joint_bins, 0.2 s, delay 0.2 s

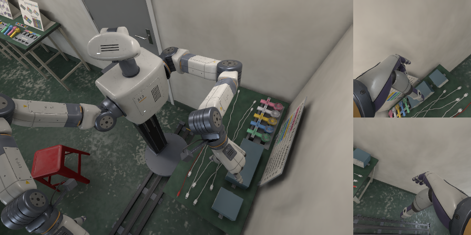R joints 21 142 -31 109 -35 41 164, 403 -500 554, 0 0 -100, 100 0 0, 96, tips 15 -12 123, 21 106 124, 4 106 125, -13 107 122, -28 104 102. L joints 105 4 -72 74 64 -98 64, 602 -64 583, 0 0 -100, -100 0 0, 72, tips 15 12 123, 15 -106 124, 7 -44 75, -10 -40 67, -21 -38 61. Torso joints 859. Base. Camera 638 -242 1214, -41 30 -86, 73 68 -11

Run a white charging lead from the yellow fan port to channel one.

128 128 128 128 128 128 128 190 128 128 128 127 128 128 129 116 101 130 105 92 132 90 101 128 128 128 128 128 128 128 191 128 128 128 128 128 128 128 128 128 128 128 128 128 128 128 128 128 128 128
